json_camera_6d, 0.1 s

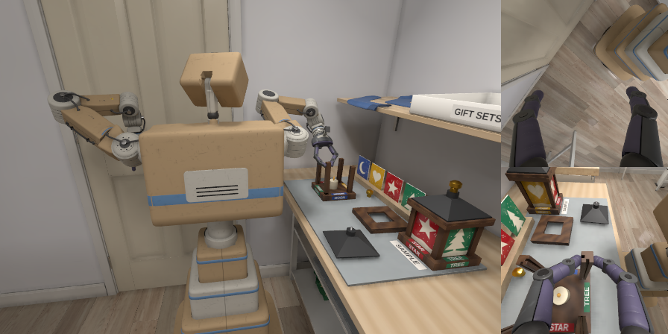R 328 -14 1057, 10 86 -50, -99 6 -10, 12, tips 0 -11 146, 0 18 146. L -480 21 1114, 2 93 35, 78 21 -58, 126, tips 0 75 146, 0 -74 147. Base. Camera 543, -1 -93 -36
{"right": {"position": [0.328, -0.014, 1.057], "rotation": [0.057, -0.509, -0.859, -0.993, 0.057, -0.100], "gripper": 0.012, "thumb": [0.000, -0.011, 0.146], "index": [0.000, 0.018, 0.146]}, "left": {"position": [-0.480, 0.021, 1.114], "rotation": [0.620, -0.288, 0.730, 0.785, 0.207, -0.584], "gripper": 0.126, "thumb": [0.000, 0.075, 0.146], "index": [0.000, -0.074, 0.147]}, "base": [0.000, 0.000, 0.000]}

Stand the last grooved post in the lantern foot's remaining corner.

{"right": {"position": [0.328, -0.014, 1.056], "rotation": [0.058, -0.509, -0.859, -0.994, 0.052, -0.097], "gripper": 0.000, "thumb": [0.000, 0.001, 0.140], "index": [0.000, -0.002, 0.138]}, "left": {"position": [-0.480, 0.021, 1.114], "rotation": [0.620, -0.288, 0.730, 0.785, 0.207, -0.584], "gripper": 0.126, "thumb": [0.000, 0.075, 0.146], "index": [0.000, -0.074, 0.147]}, "base": [0.000, 0.000, 0.000]}
